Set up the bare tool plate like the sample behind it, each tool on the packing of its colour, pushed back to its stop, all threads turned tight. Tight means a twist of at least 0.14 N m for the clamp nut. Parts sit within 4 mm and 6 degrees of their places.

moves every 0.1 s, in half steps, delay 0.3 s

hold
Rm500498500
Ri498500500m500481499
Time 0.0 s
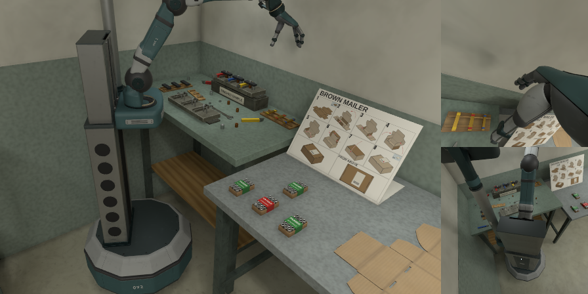C529 R575580623500600500599500515096t515488623i521606624m504606625e460541603

Ri496500500m500456485
Ri495500500m501444462
Rm502458456
Ri498500500m502481468
hold
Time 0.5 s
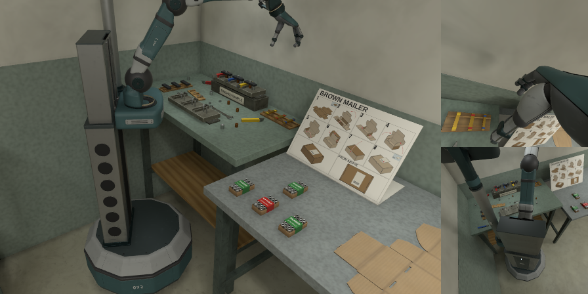C529 R575580623500600500599500515086t515488623i518605624m504574618e460541603

Rm501498493
Rm500500495
hold
hold
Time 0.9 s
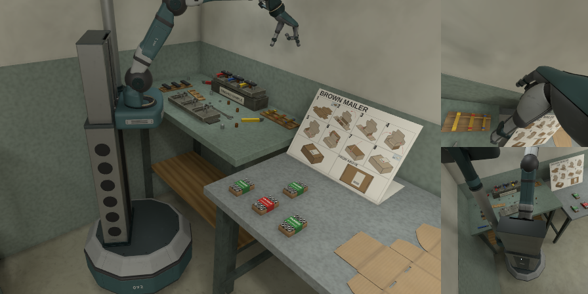C529 R575580623500600500599500515071t515488623i516605624m506544579e460541603

Re498492500
Re498484500
R500502500e498480500
Re498480500
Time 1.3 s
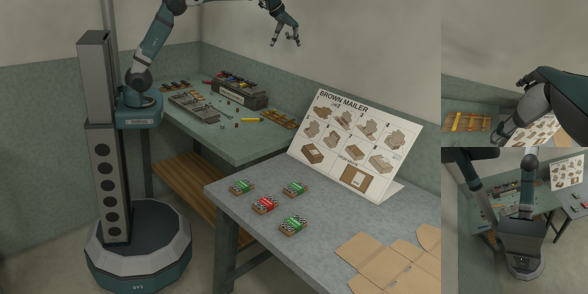C529 R575580623500600500599500515072t515488623i516605624m506544574e460541603

Re498478500
Re498474500
Re498470500
Re498468500
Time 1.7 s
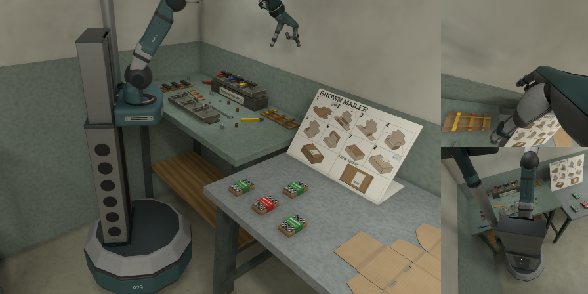C529 R575580624500600500599500515072t515488623i516605624m506544574e460537603

Re498464500
Re500462500
Re500460500
Re502460500
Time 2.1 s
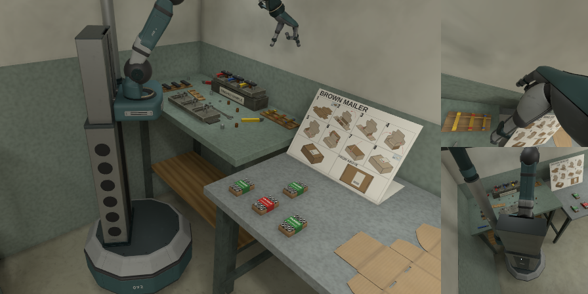C529 R575580624500600500599500515072t515488623i516605624m506544574e459531603

Re502460500
Re504460500
Re504460500
Re506460500
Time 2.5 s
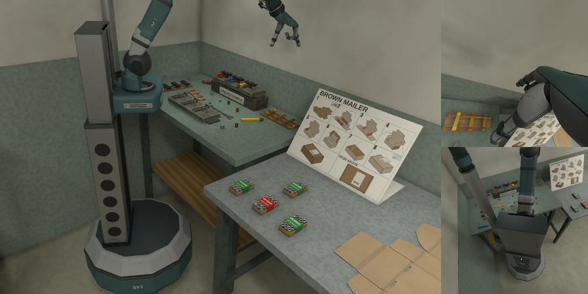C529 R575580624500600500599500515072t515488623i516605624m506544574e460523603

Re506460500
Re508460501
Re508462501
Re508464501
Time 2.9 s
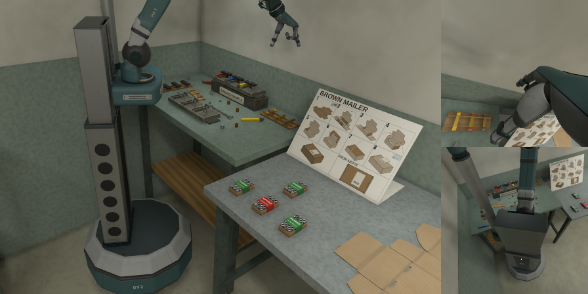C529 R575580624500600500599500515072t515488623i516605624m506544574e461514603

Re510466501
Re510466501
Re510466501
Re512466501
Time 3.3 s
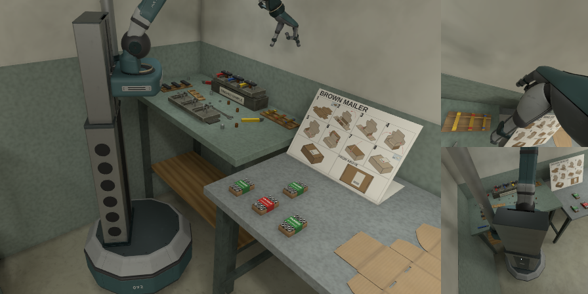C529 R575580624500600500599500515072t515488623i516605624m506544574e462506603

Re512466501
Re512466501
Re514466503
Re514466503
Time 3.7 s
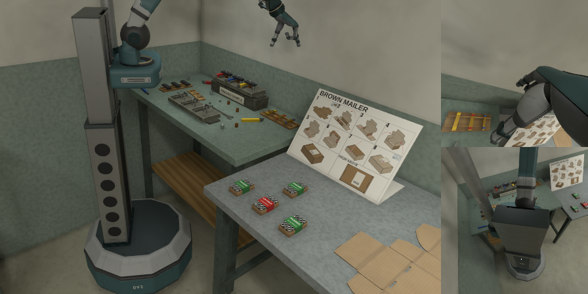C529 R575580624500600500599500515072t515488623i516605624m506544574e464499603

Re512472501
R500500500e510478501
R500498500e508482501
Re506484500
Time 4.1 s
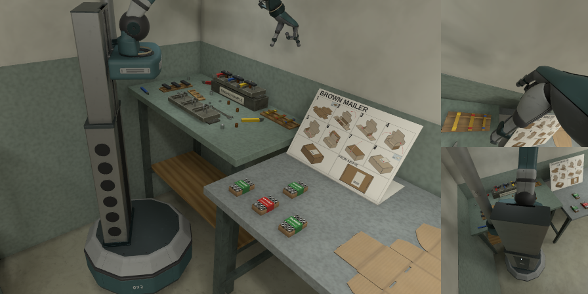C529 R575580624500600500599500515072t515488623i516605624m506544574e467491604

Re506488500
hold
R500498500e502492500
hold
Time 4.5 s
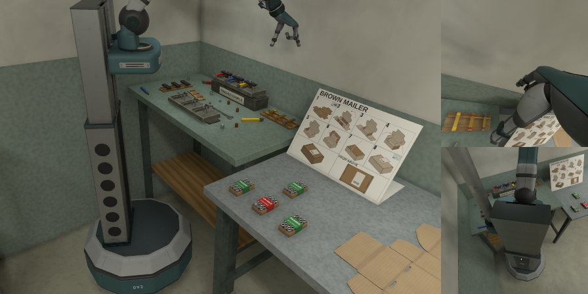C529 R575580624500600500599500515072t515488623i516605624m506544574e469487604

hold
hold
hold
R500488500t500509501i499491501
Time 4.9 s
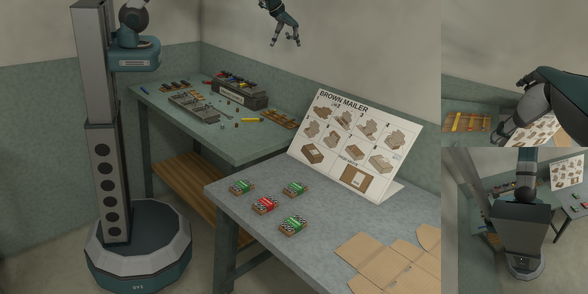C529 R575580624500600500599500515072t515488623i516605624m506544574e470486604

R500484498498498500500t500504501i500496501
R502508496494492498500t500516503i500484503m500500497
R504542496490486495500t500504501i500496501m500500499
R506572494486482493500t500513502i500487502m500500498
R506590494484480493500t500498499i500503499m500500502
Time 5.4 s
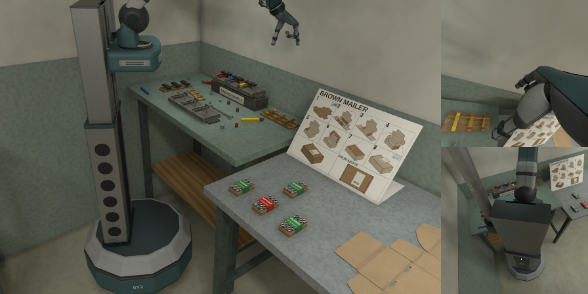C529 R575578623500600499599500516063t515493624i515599625m506544574e469485604

R506596492485480491500t500503500i500497500m500500501
R504600492485480491500t500495498i500506498m500500502
R504600492483478491500t500503500i500496500m500500499
R506600494483478491500t500496499i500505499m500500501
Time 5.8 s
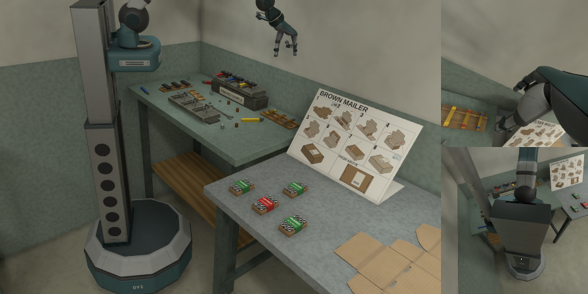C529 R576592622505599490596498528049t515503626i515589627m506544573e475490605

R506598494483480491500
R504596494483480491500m500500501
R504588494484482493500
R504576494486484493500
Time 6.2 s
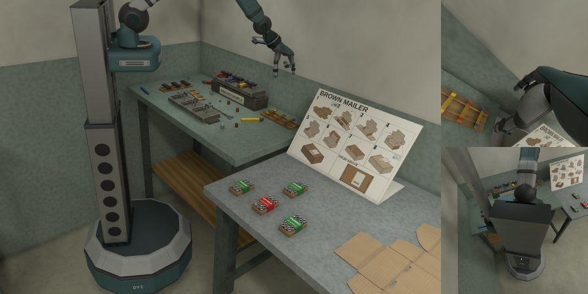C529 R578613620514597479590497543051t515501625i515591626m506544574e485499606

R502562494488488495500
R500548496492490496500
R502534498494494496500
R500522500496496498500
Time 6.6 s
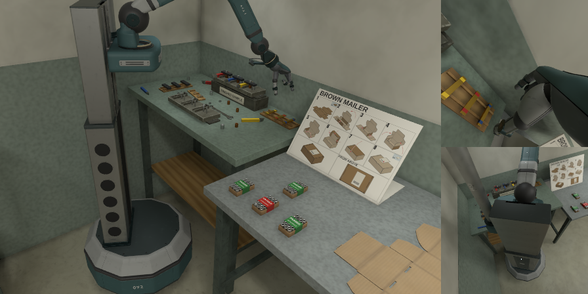C529 R579632618522593471583498555057t515498624i515596625m506544575e494511607

R500510500
R500502500
hold
hold
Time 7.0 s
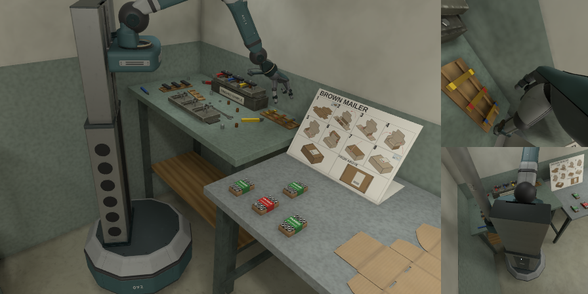C529 R580640618526591467580499560057t515498624i515596625m506544575e497518608

R500488498
R496478494
R481474477500504500500
R465478456502510500500
R450486437504514502500
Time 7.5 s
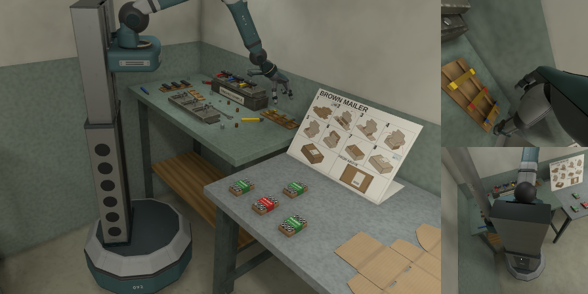C529 R580640618526591467580499560057t515498624i515596625m506544575e497517608

R441492424504518502500
R437496416504520502500
R437496416504522502500
R435498416504522502500
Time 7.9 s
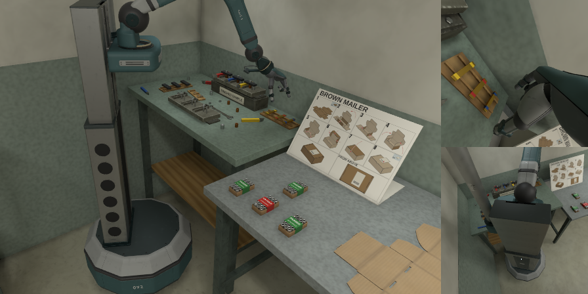C529 R573635610524591467584498555057t515498624i515596625m506544575e494510604

R435498414504522502500
R435496412504524502500
R435496412504524502500
R437496414504526500500
